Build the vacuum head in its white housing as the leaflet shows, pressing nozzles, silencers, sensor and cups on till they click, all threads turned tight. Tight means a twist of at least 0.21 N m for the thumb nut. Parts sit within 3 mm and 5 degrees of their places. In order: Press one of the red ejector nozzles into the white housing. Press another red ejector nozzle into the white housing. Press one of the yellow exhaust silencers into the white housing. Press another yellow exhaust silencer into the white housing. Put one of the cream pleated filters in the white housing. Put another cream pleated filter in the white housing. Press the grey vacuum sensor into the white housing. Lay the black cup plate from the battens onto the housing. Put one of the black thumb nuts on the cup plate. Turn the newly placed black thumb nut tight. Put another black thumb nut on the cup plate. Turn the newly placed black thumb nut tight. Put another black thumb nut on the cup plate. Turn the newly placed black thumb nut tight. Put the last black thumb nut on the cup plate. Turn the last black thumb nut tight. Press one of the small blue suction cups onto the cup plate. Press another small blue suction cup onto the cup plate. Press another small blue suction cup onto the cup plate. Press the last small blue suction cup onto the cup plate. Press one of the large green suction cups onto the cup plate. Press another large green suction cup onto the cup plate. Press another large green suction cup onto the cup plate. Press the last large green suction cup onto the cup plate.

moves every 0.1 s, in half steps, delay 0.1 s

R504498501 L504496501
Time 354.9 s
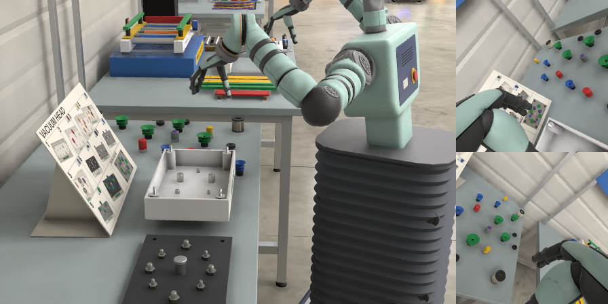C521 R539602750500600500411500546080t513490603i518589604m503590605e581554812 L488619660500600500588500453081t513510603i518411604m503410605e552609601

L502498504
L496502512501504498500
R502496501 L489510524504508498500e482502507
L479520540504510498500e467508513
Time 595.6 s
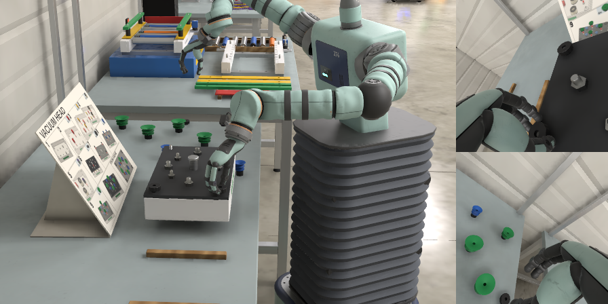C521 R468632769500600500412500547038t512514604i520564606m506565605e507569828 L494657594500600500561500579024t521478603i522440605m503443605e584609613

Lt497508501i499493500m501492500
Lt494507501i498496500m501491500
Lt493505501m502493500
Lt495502500
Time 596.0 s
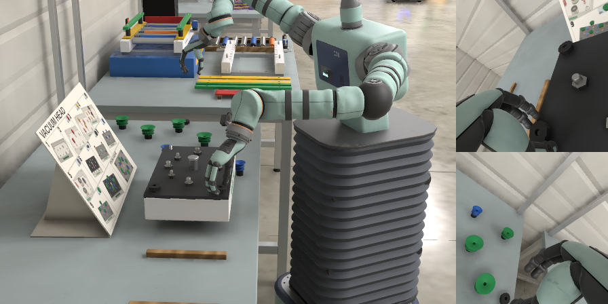C521 R468632769500600500412500547038t512514604i520564606m506565605e507569828 L495657594500600500561500579037t517485605i521435606m504435605e584609613

Lt497501500m501500500
L501498498
Lt498500500
Lt499500500
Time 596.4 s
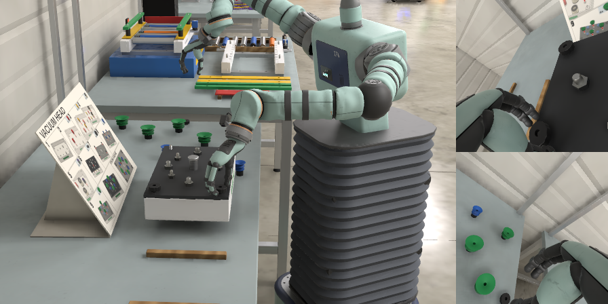C521 R468632769500600500412500547038t512514604i520564606m506565605e507569828 L495657593500600500561500580038t513486605i520435606m505435605e584609613

hold
hold
R500506507t500497500i500504500m500503500 L502486501
R497518513500502500500 L502474501
R495534524500510500500t500497500 L504466505
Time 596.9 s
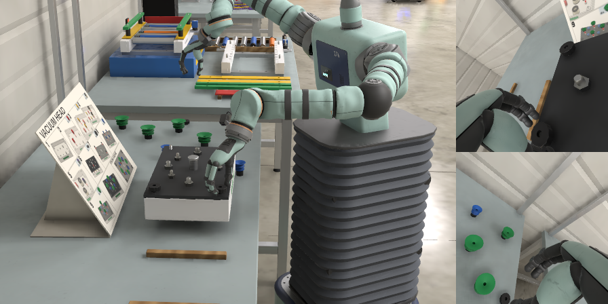C521 R468634770500600500412500548042t512512604i520567606m506567605e506570829 L495655593500600500561500580038t513486605i520435606m505435605e584608613

R491546531500518500500 L505464509
R490550533500528500500 L516464522500498500500
R493548532500534500500 L526462538500496500500
R493548532499536502500 L540462559500492500500
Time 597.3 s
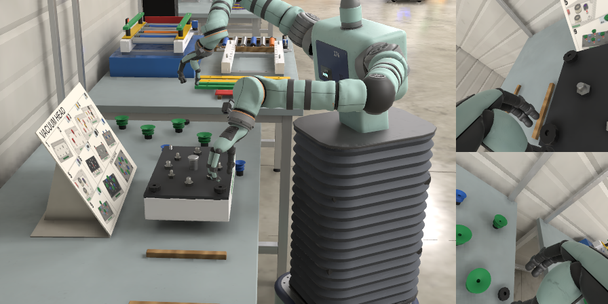C521 R465645777500600500423500564044t512511604i520568606m506568605e504575829 L497647598499600500559500580038t513486605i520435606m505435605e587604612

R491548531499536502500 L554464574500490500500
R491548531500536500500 L558464582501492498500
R491548531500536500500 L558464585501492498500
R491548531500536500500 L558466582501490498500
